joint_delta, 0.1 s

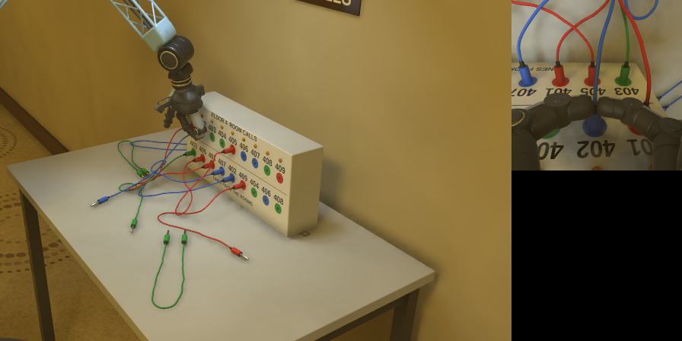R joints -34 49 -39 108 -113 -35 32, 749 80 159, 21 10 -97, -16 98 7, 1, tips 0 -15 157, 30 113 167, 0 9 160, -30 117 163. Torso joints 663. Base. Camera 137 -1589 888, 40 81 -43, 90 -43 3

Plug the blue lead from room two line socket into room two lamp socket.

R500510497482495493515499t500504498i500503497m500493497r500508493 B500500500
